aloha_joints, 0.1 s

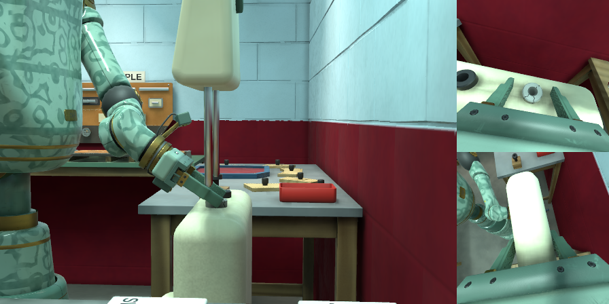R joints 124 52 -123 83 -68 90 -102, 497 -272 398, -5 50 -87, 100 10 0, 67. L joints 36 -12 -78 64 1 -94 -64, 473 -99 80, 82 10 -56, 10 -99 -3, 75. Torso joints 423. Base. Camera 656 -1175 225, -15 99 -6, 99 15 0
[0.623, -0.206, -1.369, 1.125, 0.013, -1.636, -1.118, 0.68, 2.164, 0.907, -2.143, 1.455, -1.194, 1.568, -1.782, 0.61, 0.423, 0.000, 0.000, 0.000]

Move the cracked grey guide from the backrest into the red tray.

[0.621, -0.203, -1.370, 1.129, 0.013, -1.634, -1.118, 0.68, 2.169, 0.909, -2.142, 1.455, -1.193, 1.574, -1.783, 0.52, 0.423, 0.000, 0.000, 0.000]
